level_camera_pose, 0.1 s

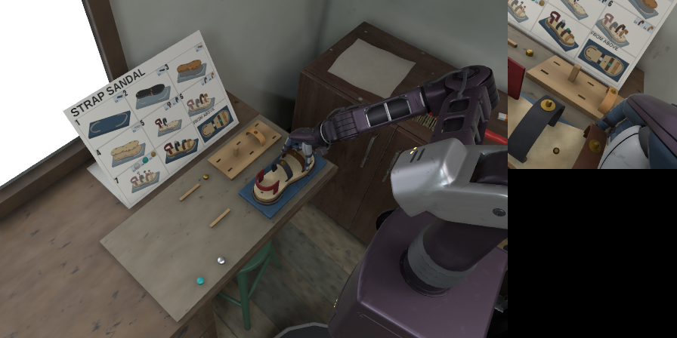R 137 891 679, -15 98 -16, -74 -1 68, 50, tips 13 -5 104, 13 78 107, 5 38 53, -9 36 47, -18 35 42. Base. Camera 960, 3 81 58, 100 -3 0
R534723420485598484426499568050t500500500i500500500m500500500r500500500l500500500 B500500500

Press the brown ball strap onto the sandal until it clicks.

R534724420485598484426499568035t501528501i501481501m500500501
